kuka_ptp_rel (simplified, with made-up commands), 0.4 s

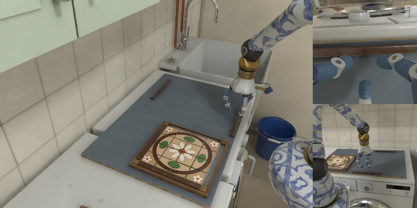R joints -17 18 -45 126 20 42 -99, 384 -137 73, 1 0 -100, 54 84 1, 36, tips 0 -27 146, 23 13 147, -22 13 146. Torso joints 518. Base. Camera 307 768 651, 36 -75 -55, -90 -44 2

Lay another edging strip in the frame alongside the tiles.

PTP_REL {A1 -7.06, A2 6.07, A3 -8.45, A4 1.42, A5 10.35, A6 -0.93, A7 30.61}
GRIP(36.4)
